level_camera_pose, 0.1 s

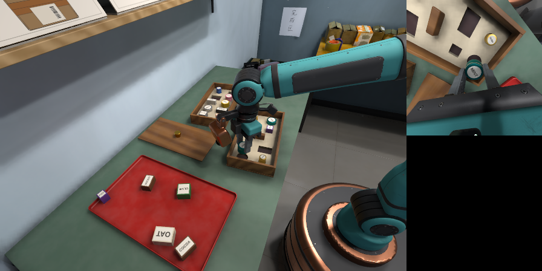R 105 499 503, 0 100 0, 40 0 -92, 38. Base. Camera 584, -5 66 75, 100 7 0
R526625376500600500540500408038 B500500500

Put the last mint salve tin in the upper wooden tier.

R526631376500600500540500408028
